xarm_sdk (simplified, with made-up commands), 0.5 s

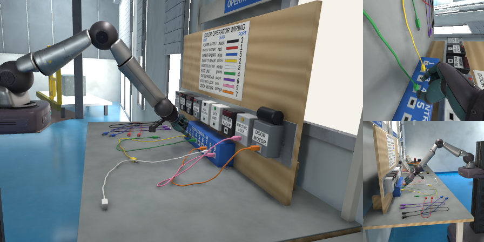R 748 45 68, 73 -5 -68, 7 100 1, 16, tips 15 25 124, 15 69 125, 6 44 72, -10 41 64, -22 39 59. Base. Camera 330 -1087 392, 31 93 -21, 95 -31 6
arm.set_servo_cartesian([748.2, 44.6, 67.7, 179.3, 47.4, 175.4])
arm.set_gripper_position(142)
arm.move_thumb(15.3, 25.5, 124.2)
arm.move_index(15.5, 68.8, 125.5)
arm.move_middle(6.1, 44.3, 72.0)
arm.move_ring(-9.7, 41.2, 64.2)
arm.move_little(-21.6, 38.8, 58.9)
base.move(0.0, 0.0, 0.0)

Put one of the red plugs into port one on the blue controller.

arm.set_servo_cartesian([669.1, 47.1, 98.4, 180.1, 46.8, 154.2])
arm.set_gripper_position(143)
arm.move_thumb(15.2, 25.5, 124.2)
arm.move_index(15.3, 68.5, 125.4)
arm.move_middle(6.1, 44.0, 74.0)
arm.move_ring(-9.7, 40.4, 65.7)
arm.move_little(-21.4, 38.9, 59.9)
